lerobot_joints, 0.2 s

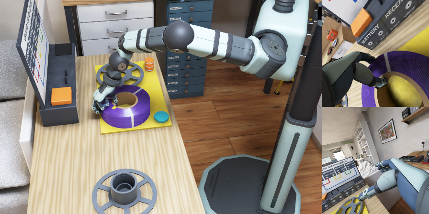R joints 142 83 35 140 1 32 -15, 492 -184 289, 52 81 -27, 86 -47 21, 81, tips 13 -10 103, 18 89 104, 3 90 105, -11 90 102. L joints 117 29 34 78 52 -8 -2, 585 323 55, -19 -15 -97, -74 -62 24, 51, tips 13 -9 105, 20 -73 106, 5 -72 105, -9 -34 54. Torso joints 739. Base. Camera 74 1264 974, 23 -72 -66, -95 -32 1
{"right_j1.pos": 142.4, "right_j2.pos": 83.1, "right_j3.pos": 35.0, "right_j4.pos": 140.0, "right_j5.pos": 1.1, "right_j6.pos": 32.4, "right_j7.pos": -14.7, "right_grip.pos": 100, "right_thumb_x.pos": 12.5, "right_thumb_y.pos": -10.3, "right_thumb_z.pos": 103.3, "right_index_x.pos": 17.8, "right_index_y.pos": 89.0, "right_index_z.pos": 104.3, "right_middle_x.pos": 3.3, "right_middle_y.pos": 89.6, "right_middle_z.pos": 105.3, "right_ring_x.pos": -10.6, "right_ring_y.pos": 89.9, "right_ring_z.pos": 102.2, "left_j1.pos": 117.4, "left_j2.pos": 29.0, "left_j3.pos": 34.0, "left_j4.pos": 78.0, "left_j5.pos": 52.0, "left_j6.pos": -8.1, "left_j7.pos": -2.2, "left_grip.pos": 63, "left_thumb_x.pos": 12.9, "left_thumb_y.pos": -9.1, "left_thumb_z.pos": 105.0, "left_index_x.pos": 19.5, "left_index_y.pos": -72.9, "left_index_z.pos": 105.7, "left_middle_x.pos": 5.1, "left_middle_y.pos": -72.2, "left_middle_z.pos": 105.0, "left_ring_x.pos": -8.6, "left_ring_y.pos": -34.2, "left_ring_z.pos": 54.5, "t1.pos": 738.5, "forward.pos": 0.0, "left.pos": 0.0, "turn_left.pos": 0.0}

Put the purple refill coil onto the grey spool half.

{"right_j1.pos": 142.4, "right_j2.pos": 83.2, "right_j3.pos": 35.0, "right_j4.pos": 140.0, "right_j5.pos": 1.1, "right_j6.pos": 32.4, "right_j7.pos": -14.7, "right_grip.pos": 100, "right_thumb_x.pos": 12.5, "right_thumb_y.pos": -10.3, "right_thumb_z.pos": 103.3, "right_index_x.pos": 17.8, "right_index_y.pos": 89.0, "right_index_z.pos": 104.3, "right_middle_x.pos": 3.3, "right_middle_y.pos": 89.6, "right_middle_z.pos": 105.3, "right_ring_x.pos": -10.6, "right_ring_y.pos": 89.9, "right_ring_z.pos": 102.2, "left_j1.pos": 117.4, "left_j2.pos": 29.0, "left_j3.pos": 34.0, "left_j4.pos": 78.0, "left_j5.pos": 52.0, "left_j6.pos": -8.1, "left_j7.pos": -2.2, "left_grip.pos": 57, "left_thumb_x.pos": 13.4, "left_thumb_y.pos": -15.7, "left_thumb_z.pos": 103.6, "left_index_x.pos": 19.6, "left_index_y.pos": -68.9, "left_index_z.pos": 105.7, "left_middle_x.pos": 5.1, "left_middle_y.pos": -67.0, "left_middle_z.pos": 104.6, "left_ring_x.pos": -8.6, "left_ring_y.pos": -34.1, "left_ring_z.pos": 56.0, "t1.pos": 738.5, "forward.pos": -0.1, "left.pos": -0.2, "turn_left.pos": 0.0}
